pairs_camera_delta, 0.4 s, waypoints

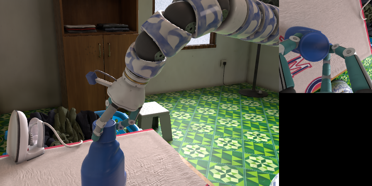R -74 83 695, -41 75 52, 47 -31 82, 34, tips 0 -60 146, 5 5 143, -4 6 143. Camera 557, 0 -96 -29

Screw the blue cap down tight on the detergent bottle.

position x=+0 y=-1 z=-1 grip=+25 thumb thumb_x=+0 thumb_y=-21 thumb_z=-4 index index_x=+9 index_y=+5 index_z=-1 middle middle_x=-9 middle_y=+5 middle_z=-1
